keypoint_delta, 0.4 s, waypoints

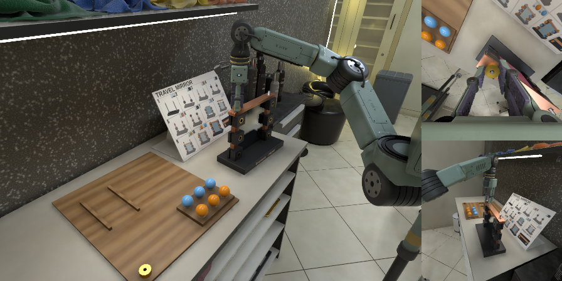R 99 370 899, 0 100 0, 8 0 100, 27. Base. Camera 625, 1 50 87, 100 -1 0

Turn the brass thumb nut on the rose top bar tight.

R499500501479501529525500472
